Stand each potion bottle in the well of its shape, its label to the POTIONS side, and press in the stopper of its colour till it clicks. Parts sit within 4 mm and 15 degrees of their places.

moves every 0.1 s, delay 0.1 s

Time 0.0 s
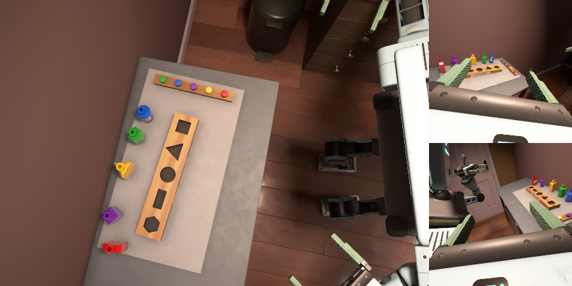C580 R581687357462516409408505539110e649737420 L551682225432511572573503568110e579751168

hold
R501497500 L501497500e504496494
R501491500e493499500 L501491500e513488483
R501484500e489495499 L501484500e520480478
R501478500500500501500e489487499 L501478500e521473478
R501474500e490482500 L501474500e518468480
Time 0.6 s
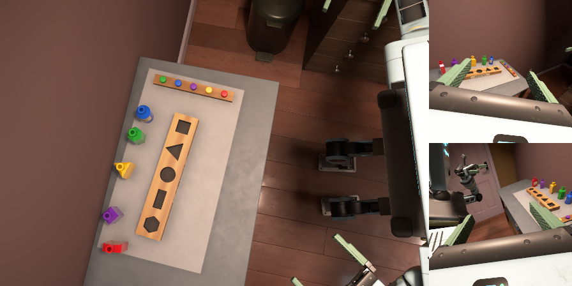C580 R581680357462516409408504539110e646733419 L552675225432511572573503568110e586742160

R500473500e490480501 L501473500e515468484
R500476500e493480500 L500476500e513472488
R500478500e495481500 L499478500e512475491
R499479500e496482500 L499479500e512476492
R499478500e495481500 L500479500e512475491
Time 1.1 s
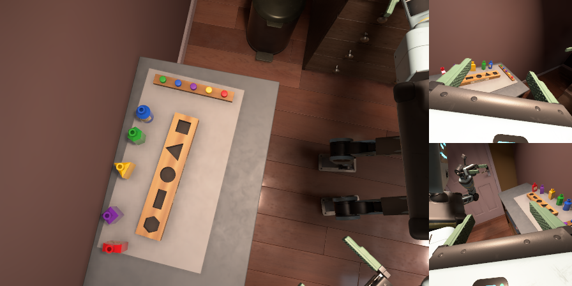C580 R581667357462516409408504539110e642723419 L552662225432511572573503568110e593726154

R499479501e494482499 L500479499e512474490
R499483501e494486498 L499482500e513477490
R499489500500500499500e494492497 L498490500e515483491
Re495499497 Le512491493
hold
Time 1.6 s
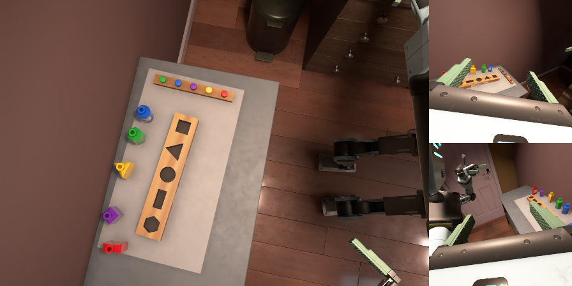C580 R581659357462516409408505539110e639717418 L551655225432511572573503569110e600716149

hold
hold
hold
B501501499
B507505495
B518512487
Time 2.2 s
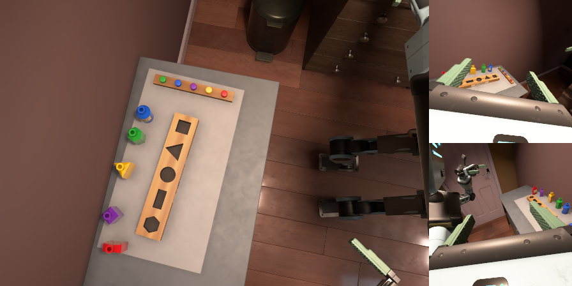C580 R581659357462516409408505539110e638717418 L551654225432511573573503568110e598716148

B529519479
B538525474
B545529469
B548531467
B549531466
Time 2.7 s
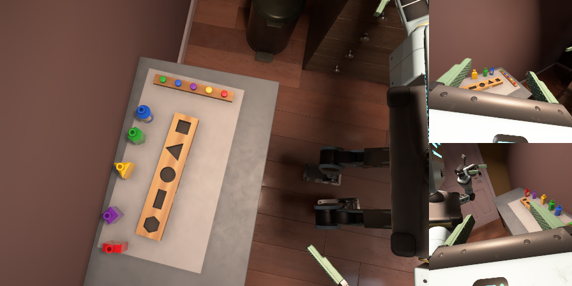C580 R568659351453516413413505549110e632717406 L524655223440511579580503560110e565716142

B546529468
R500500501 B540525471
B532521477
B522515484
B511508491
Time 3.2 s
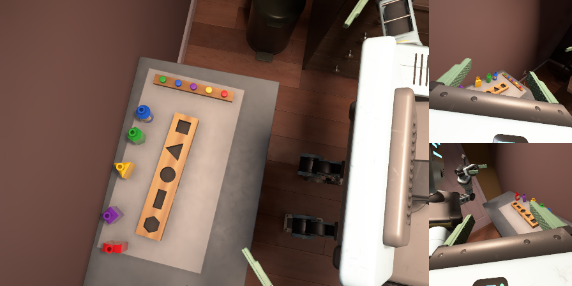C580 R555659347445516418418505557110e624717396 L499655224448511585585503552110e532716139

hold
hold
hold
hold
hold
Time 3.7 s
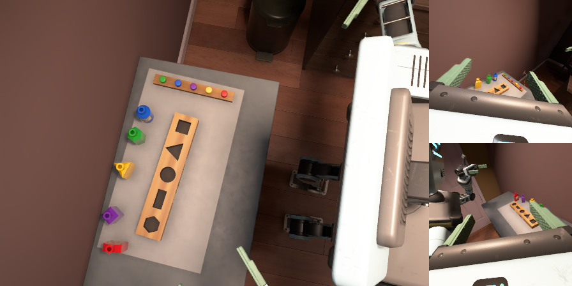C580 R555659347444516419418505557110e625717395 L499655224448511585585503552110e531716140

hold
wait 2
L499501501
L496503502499499498500
L493507504498498496500
L490510505498497495500
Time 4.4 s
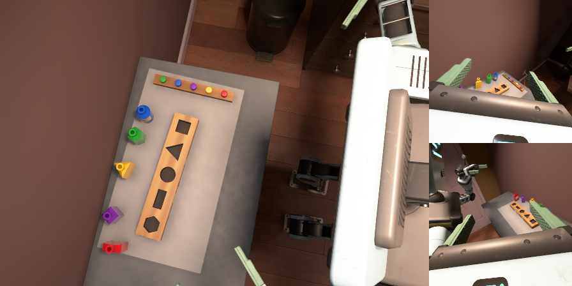C580 R555659347444516419418505557110e625717395 L498656225448513584585502553110e530715140

L487513507497497493500e499493497
L483517508496496492500e499490497
L480521507495494491500e498490498
L479525507494492490500e497490498
L477529506494491489500e497489499
